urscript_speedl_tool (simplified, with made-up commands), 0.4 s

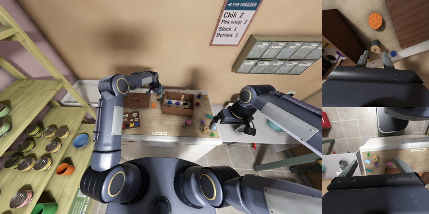R 302 473 232, 0 100 0, -100 0 4, 110. L -21 652 616, 16 97 20, -78 0 62, 42. Base. Head 2 53. Camera 737, 0 80 60, 100 0 0

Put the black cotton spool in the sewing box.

right: speedl(in_tool([0.000, 0.000, 0.000, 0.00, 0.00, 0.00]), a=5)
right: rq_move(0)
left: speedl(in_tool([0.010, 0.000, 0.024, 0.00, 0.00, 0.00]), a=5)
left: rq_move(158)
set_base([0.000, 0.000, 0.000])
set_head([0.00, 0.00])
